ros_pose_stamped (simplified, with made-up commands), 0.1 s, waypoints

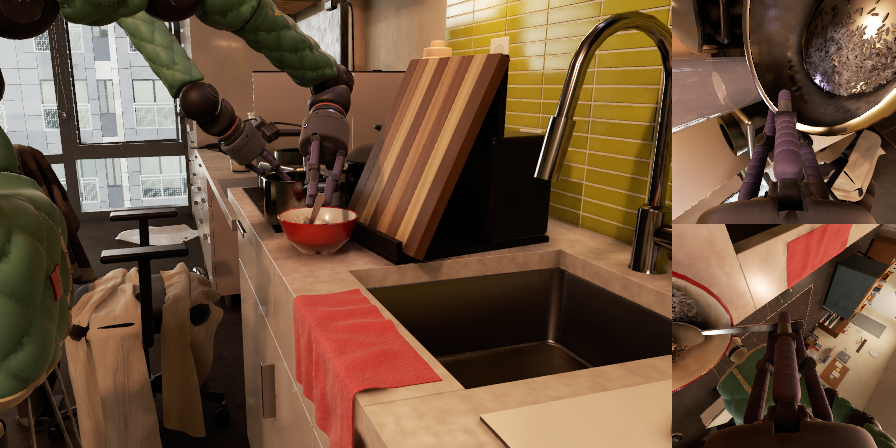R 573 -82 1033, -29 -65 -70, 46 -74 50, 19. L 588 286 1005, 70 21 -68, -34 -74 -58, 14. Camera 353 -933 1205, 27 93 -24, 96 -28 0
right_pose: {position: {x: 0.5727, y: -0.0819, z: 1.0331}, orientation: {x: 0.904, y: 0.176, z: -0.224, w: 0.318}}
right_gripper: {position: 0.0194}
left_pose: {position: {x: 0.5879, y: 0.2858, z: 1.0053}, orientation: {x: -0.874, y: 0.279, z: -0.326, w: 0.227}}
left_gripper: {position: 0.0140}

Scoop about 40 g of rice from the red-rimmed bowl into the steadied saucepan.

right_pose: {position: {x: 0.5826, y: -0.0764, z: 1.0071}, orientation: {x: 0.949, y: 0.223, z: -0.127, w: 0.183}}
right_gripper: {position: 0.0002}
left_pose: {position: {x: 0.5894, y: 0.2865, z: 1.0049}, orientation: {x: -0.873, y: 0.280, z: -0.323, w: 0.234}}
left_gripper: {position: 0.0075}
